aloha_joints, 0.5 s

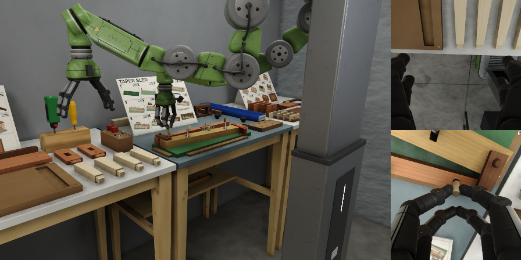R joints -33 40 10 50 136 125 63, 559 112 92, 0 0 -100, -28 96 0, 6, tips 19 -10 146, 18 12 146, -18 5 145, -18 -5 145. L joints 45 2 83 32 73 -162 117, 411 528 243, 0 0 -100, 0 -100 0, 126, tips 18 74 147, 18 -74 147, -18 -74 147, -18 74 147. Torso joints 808. Base. Camera -467 908 436, 70 -66 -27, -69 -73 1
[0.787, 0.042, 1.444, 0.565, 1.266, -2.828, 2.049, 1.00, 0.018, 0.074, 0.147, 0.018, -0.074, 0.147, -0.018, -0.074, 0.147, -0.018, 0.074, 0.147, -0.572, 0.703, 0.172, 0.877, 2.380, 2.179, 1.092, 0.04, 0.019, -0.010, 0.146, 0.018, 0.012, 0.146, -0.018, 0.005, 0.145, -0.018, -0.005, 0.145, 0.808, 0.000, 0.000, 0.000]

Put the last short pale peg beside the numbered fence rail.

[0.787, 0.042, 1.444, 0.565, 1.266, -2.828, 2.049, 1.00, 0.018, 0.074, 0.147, 0.018, -0.074, 0.147, -0.018, -0.074, 0.147, -0.018, 0.074, 0.147, -0.571, 0.713, 0.142, 0.862, 2.414, 2.122, 1.125, 0.00, 0.019, 0.003, 0.139, 0.018, -0.009, 0.137, -0.018, -0.014, 0.135, -0.018, 0.013, 0.135, 0.808, 0.000, 0.000, 0.000]
